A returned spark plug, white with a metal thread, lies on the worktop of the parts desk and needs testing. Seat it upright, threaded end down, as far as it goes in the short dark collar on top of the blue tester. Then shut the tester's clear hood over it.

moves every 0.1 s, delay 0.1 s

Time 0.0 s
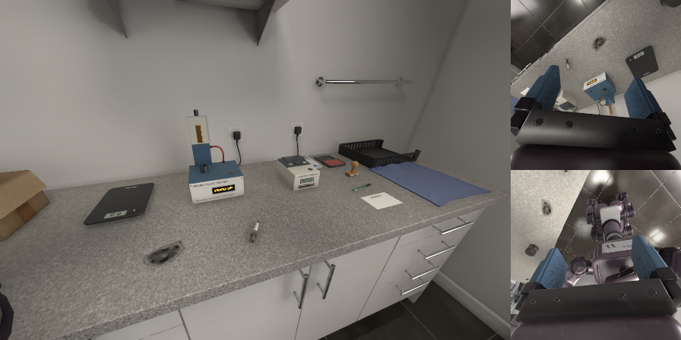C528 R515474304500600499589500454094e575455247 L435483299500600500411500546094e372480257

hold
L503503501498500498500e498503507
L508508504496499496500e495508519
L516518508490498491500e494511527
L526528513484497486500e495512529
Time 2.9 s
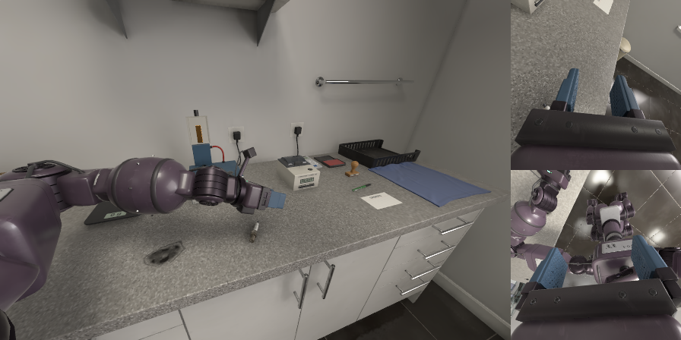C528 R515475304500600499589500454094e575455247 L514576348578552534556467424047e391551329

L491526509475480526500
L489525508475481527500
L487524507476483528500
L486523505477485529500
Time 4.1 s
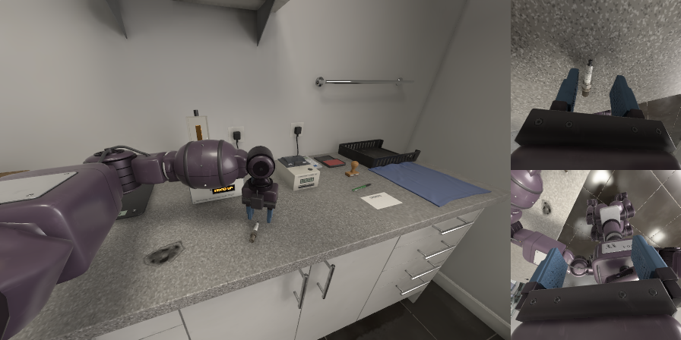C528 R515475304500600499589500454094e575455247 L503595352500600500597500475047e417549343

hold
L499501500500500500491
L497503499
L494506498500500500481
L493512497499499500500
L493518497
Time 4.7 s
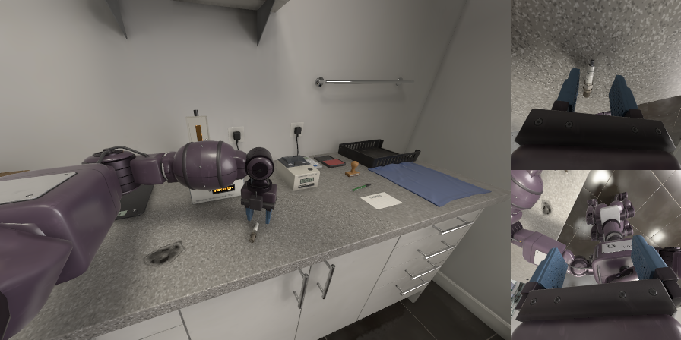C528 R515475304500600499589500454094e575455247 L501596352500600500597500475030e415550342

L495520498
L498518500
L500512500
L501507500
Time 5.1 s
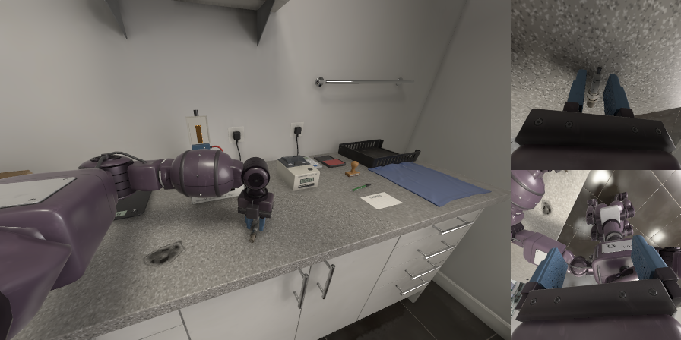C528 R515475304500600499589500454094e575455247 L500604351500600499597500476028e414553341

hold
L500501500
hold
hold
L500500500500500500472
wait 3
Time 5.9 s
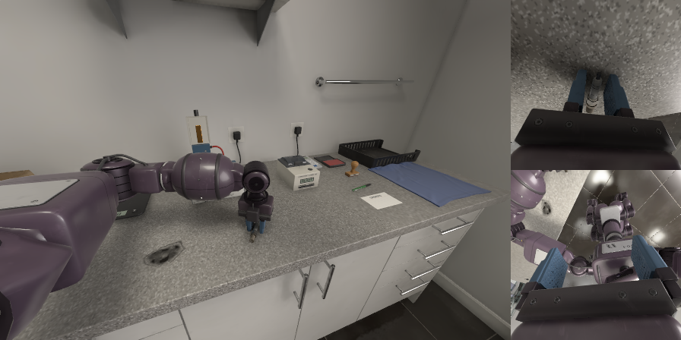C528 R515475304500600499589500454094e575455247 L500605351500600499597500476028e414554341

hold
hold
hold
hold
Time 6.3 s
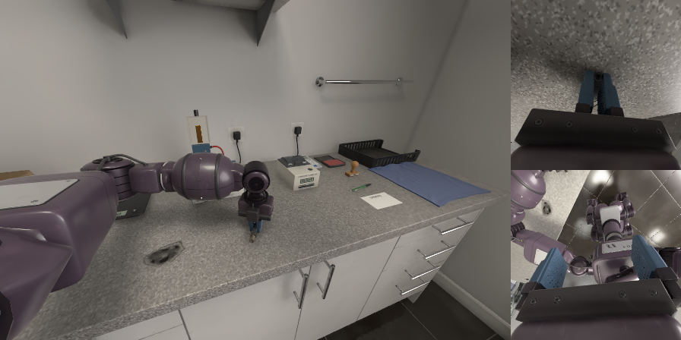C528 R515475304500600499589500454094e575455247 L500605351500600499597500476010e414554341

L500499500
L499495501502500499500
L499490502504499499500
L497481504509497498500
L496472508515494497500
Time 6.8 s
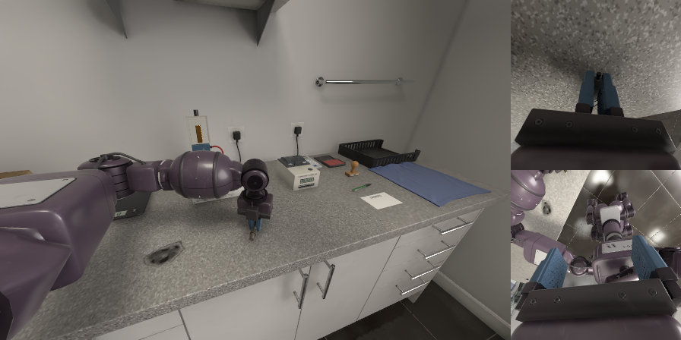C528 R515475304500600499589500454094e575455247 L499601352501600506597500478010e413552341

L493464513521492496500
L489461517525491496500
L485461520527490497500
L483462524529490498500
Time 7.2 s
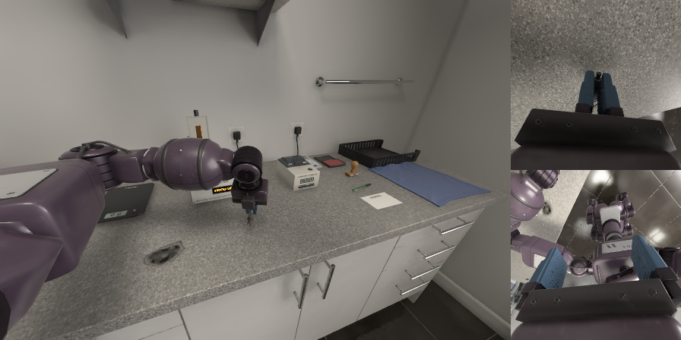C528 R515475304500600499589500454094e575455247 L495586359504592538599500490010e407543339

L480464527529490499500
L477465528529490499500
L475467530529490500500
L474470531529490502500
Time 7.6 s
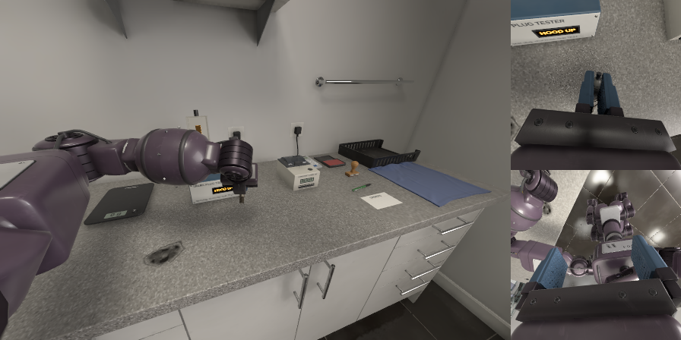C528 R515475304500600499589500454094e575455247 L486572370497569572600500504010e401537337

L474473531529490503500
L473475531529490503500
L472479530529490505500
L473481528529490505500
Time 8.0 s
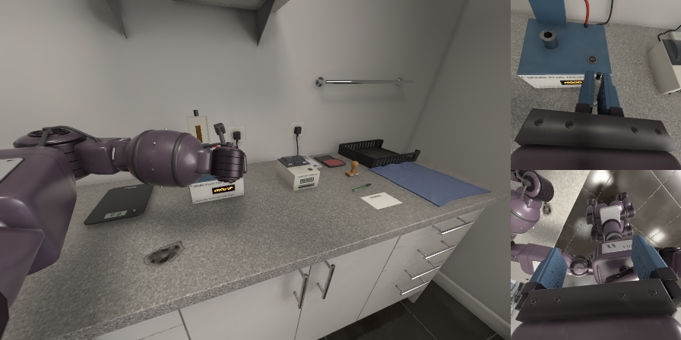C528 R515475304500600499589500454094e575455247 L475561383484535592598500517010e397536335

L477486524526490506500
L481490520522492505500
L487494514515494504500
L491496508510497503500
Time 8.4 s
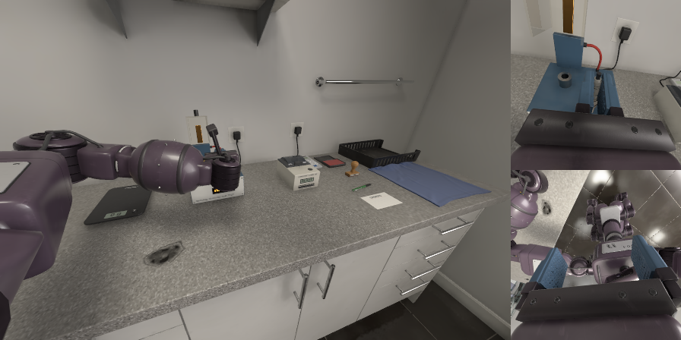C528 R515475304500600499589500454094e575455247 L467557391472504596596500528010e397538334

L497498503
L499500501
hold
hold
L499500500500499500500
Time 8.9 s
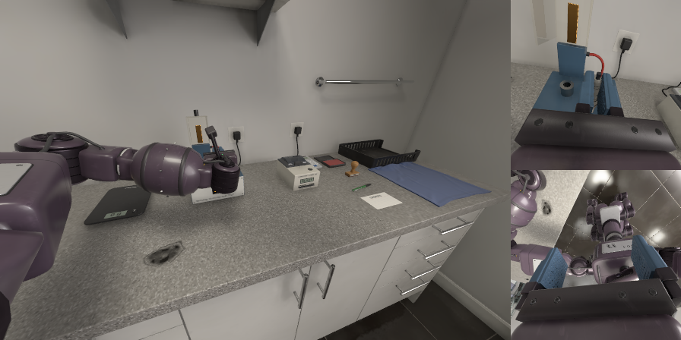C528 R515475304500600499589500454094e575455247 L467557392471500596596500529010e397538334

L496500501
L491501503
L484503507
L477504511
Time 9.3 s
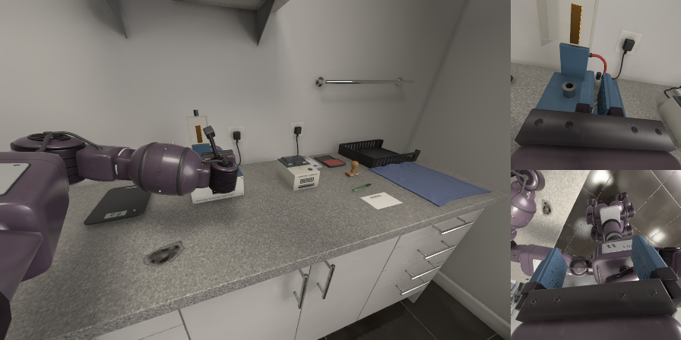C528 R515475304500600499589500454094e575455247 L463557393470500595595500530010e395537333

L474504514500501500500
L475503516
L479502516
L483501516499500500500
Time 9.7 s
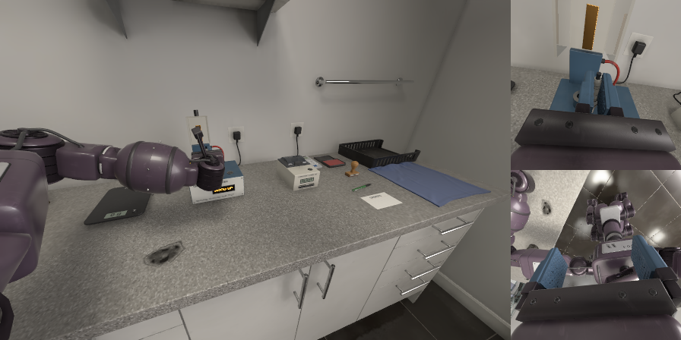C528 R515475304500600499589500454094e575455247 L453558400471500596596500529010e389534329

L487501514
L489500512
L493500509
L496500506
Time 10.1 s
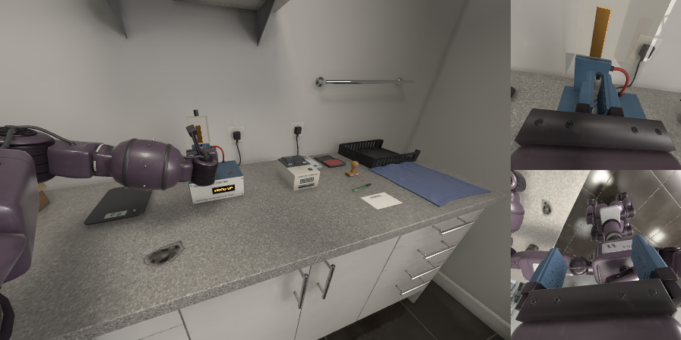C528 R515475304500600499589500454094e575455247 L449559405471501596596500529010e387533327

L498500503
hold
hold
hold
hold
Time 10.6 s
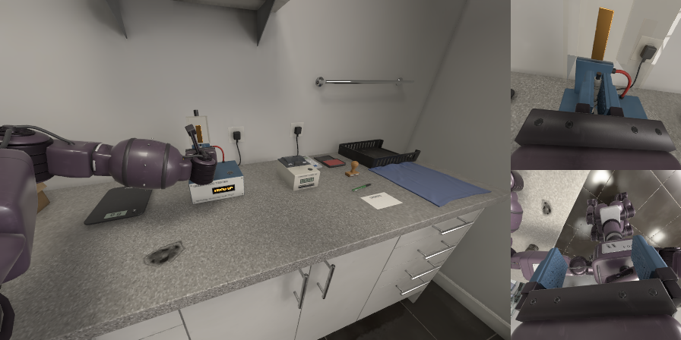C528 R515475304500600499589500454094e575455247 L448559405471501596596500529010e387533327

L501502500
L501503500
L500504500
L500503500
L500503500
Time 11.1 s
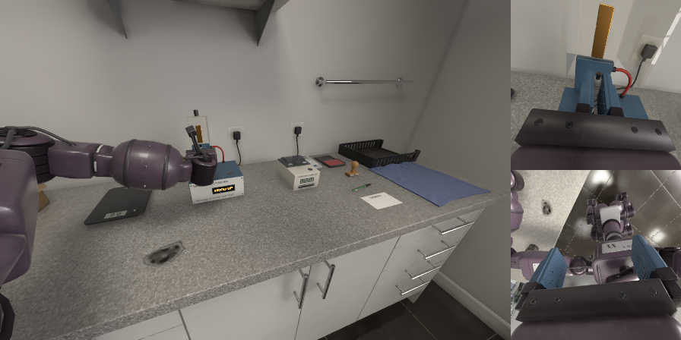C528 R515475304500600499589500454094e575455247 L448560405471501596596500529010e387533327

L500504500
L500505500e501499501
L500506500
L500505500
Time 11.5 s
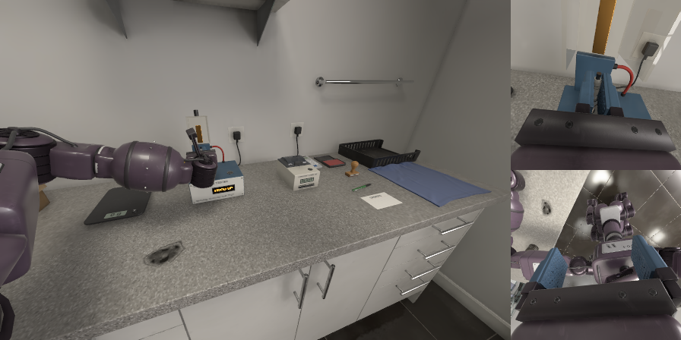C528 R515475304500600499589500454094e575455247 L448562405471500596596500529010e387533327

L500506500
L500506500
L500506500
L500505500
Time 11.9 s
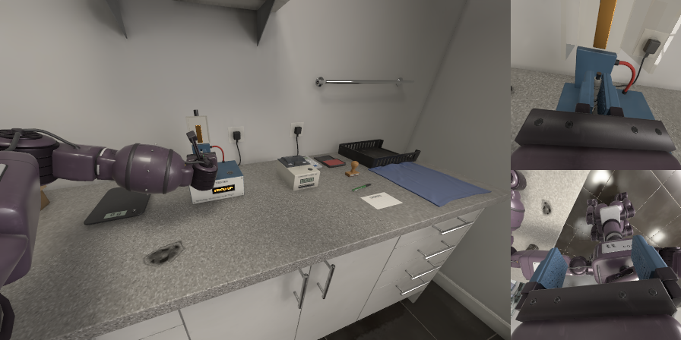C528 R515474304500600499589500454094e575455247 L448564405471501596596500529010e388535328

L500503500
L500503500
L500503500
L500503500
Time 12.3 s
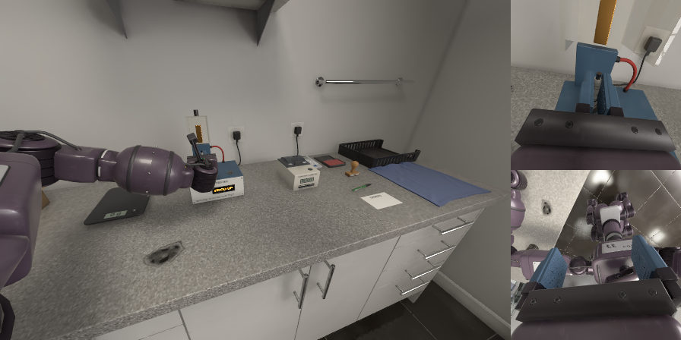C528 R515474304500600499589500454094e575455247 L448565405471500596596500529010e388535328

L500504500
L500505500
L500500500
hold
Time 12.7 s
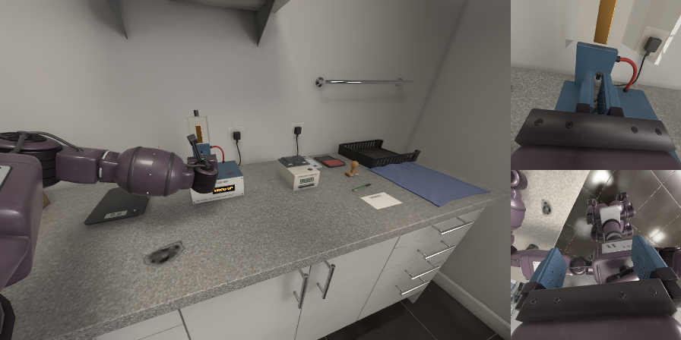C528 R515475304500600499589500454094e575455247 L448565406471500596596500529010e388536328

hold
hold
hold
hold
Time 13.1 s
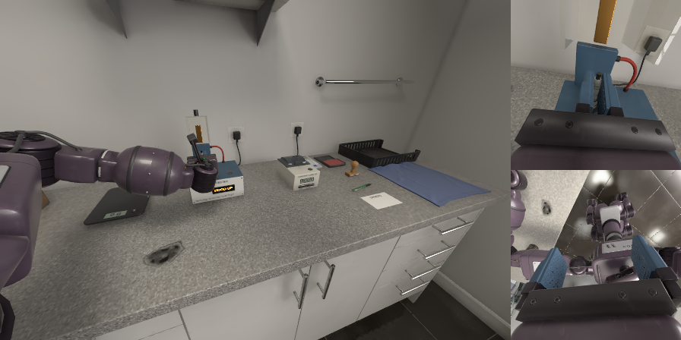C528 R515474304500600499589500454094e575455247 L448565405471500596596500529010e388535328

L500500500500500500518
hold
hold
hold
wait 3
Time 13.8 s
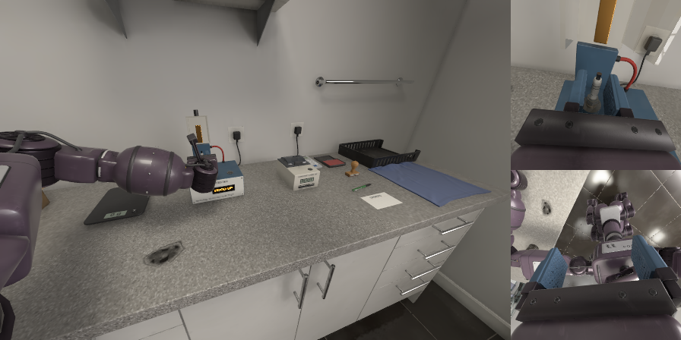C528 R515474304500600499589500454094e575455247 L448565405471500596596500529028e388535328

L501500496
L503499491
L506495482498500500500
L508489475496500499503
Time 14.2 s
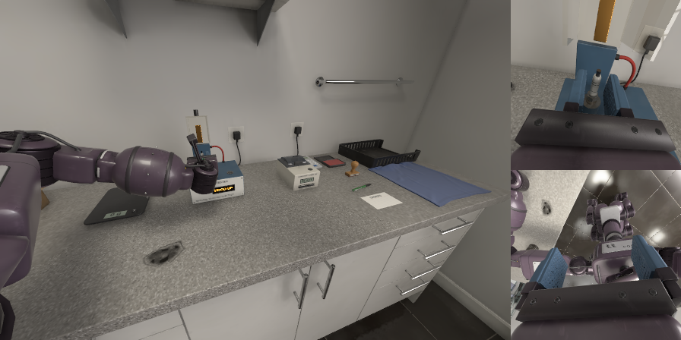C528 R515474304500600499589500454094e575455247 L449565402471501596596501529028e387535328

L510479470491500497500
L510469470485500495504
L507458476480499493500
L505451484476499492500
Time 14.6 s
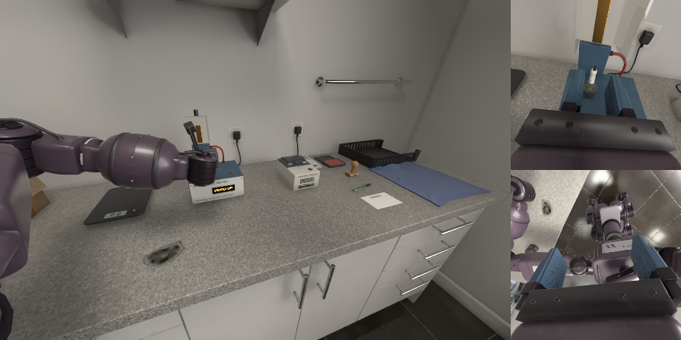C528 R515474304500600499589500454094e575455247 L453553390471521593596500530032e385526325

L502446494473500492500
L499445502472500491503
L495447513473500491500
L493452523473500491500
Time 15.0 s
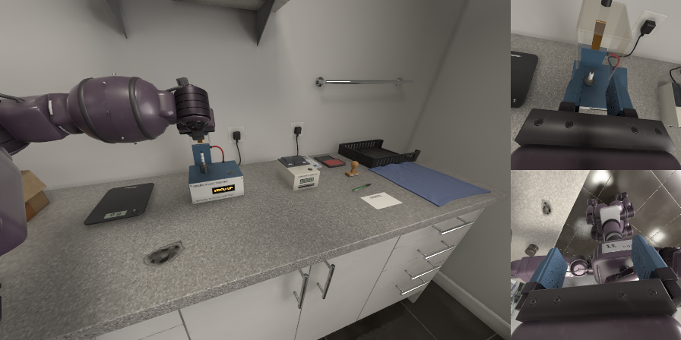C528 R515475304500600499589500454094e575455247 L453531391475557578595500530035e385517323

L490462533474500492500
L487472540476500492503e525497519
L486484542481500494500e527497519
L486491541486500495500
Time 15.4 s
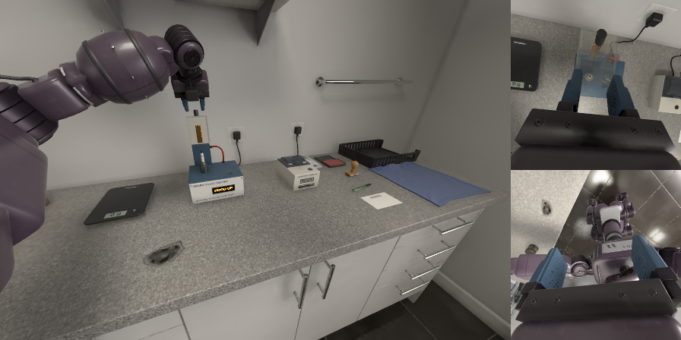C528 R515475304500600499589500454094e575455247 L448519406483582555595500530038e395515330

L489498532492499497500
L492501522496499499500
L496502511
hold
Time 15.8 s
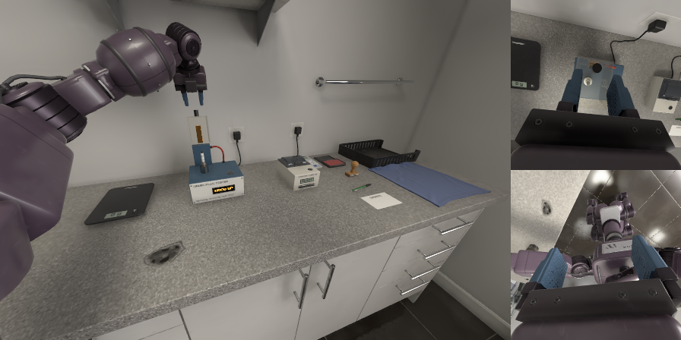C528 R516475304500600499589500454094e575455247 L445519415485587547595500531038e402515334

hold
hold
L500501501
L500503503
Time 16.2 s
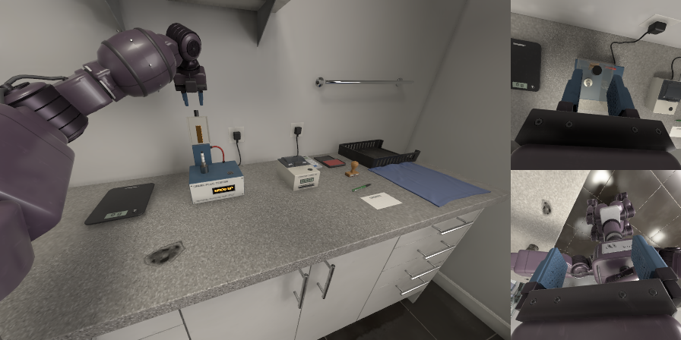C528 R516475304500600499589500454094e575455247 L445519416485587547595500531038e401515334

L499506505
L498512509500500500492
L497517513
L497518514500500500488
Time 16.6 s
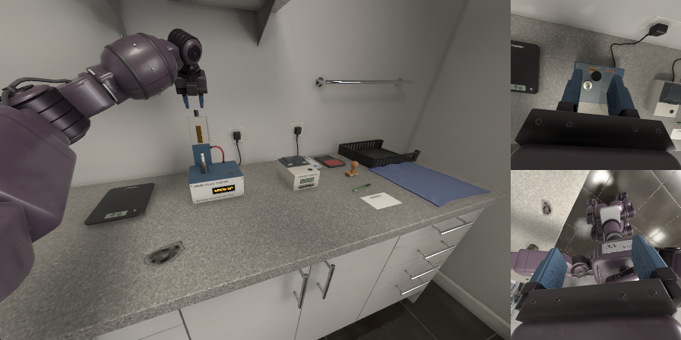C528 R516475304500600499589500454094e575455247 L444523419485587547595500531038e402517335

L498514510
L499508505500500500488
hold
hold
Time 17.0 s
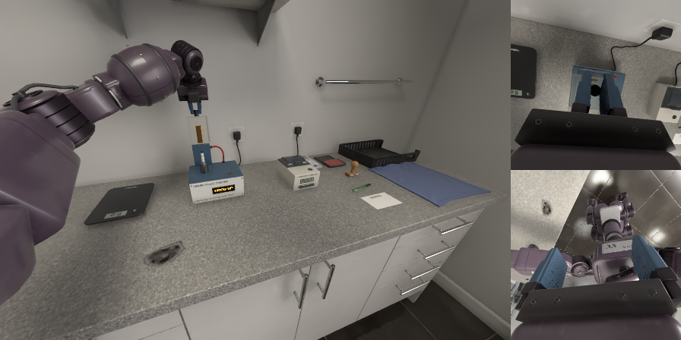C528 R515475304500600500589500454094e575455247 L444527422485587547595500531016e403519336

hold
L501501498502500500500
L502500493504500501500
L504501486507500503500
L508503477512500504500
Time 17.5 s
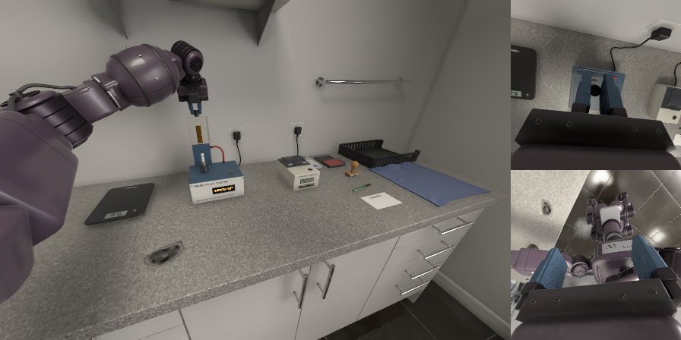C528 R516475304500600499589500454094e575455247 L444527420484585551595500531016e400519334

L510507468517500505500
L512514462520500506500
L513521461522500507500
L513529463523500507500
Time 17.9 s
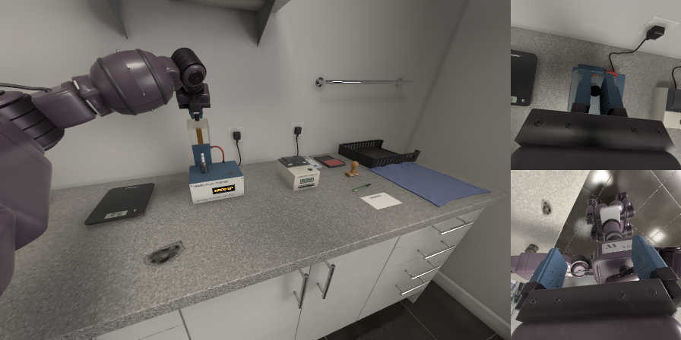C528 R516475304500600499589500454094e575455247 L448530407477568570595500531016e388518326

L511535468523500507500
L509540474523500507500
L507541481521500506500
L505539488519500505500
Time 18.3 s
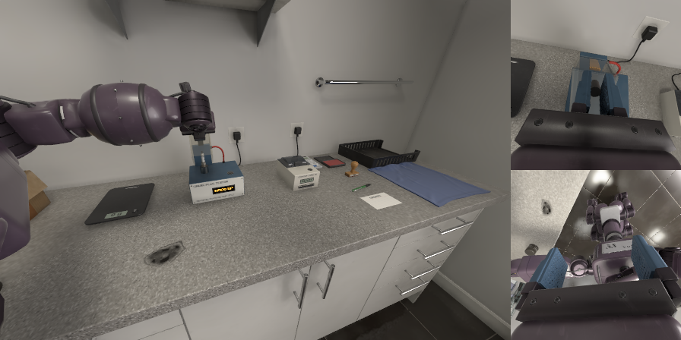C528 R516475304500600499589500454094e575455247 L452543394472539588595501531016e385522324

L503534494517500505500
L501529498514500504500
L501522501511500503500
L500516502508500502500e503509504
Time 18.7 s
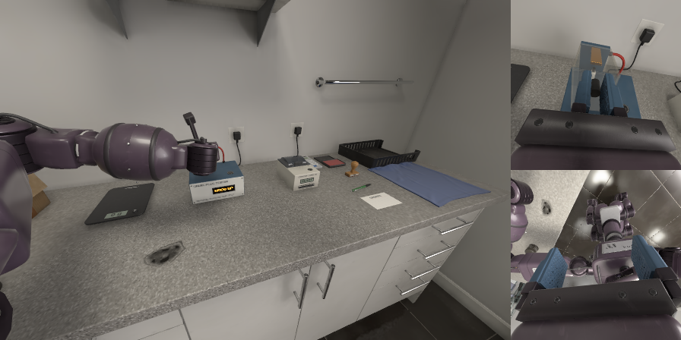C528 R516475304500600499589500454094e575455247 L453556391470517594595500531016e386530326

L500511503506500502500e502505503
L500508503
L500505503502500501500
L500504503502500500500
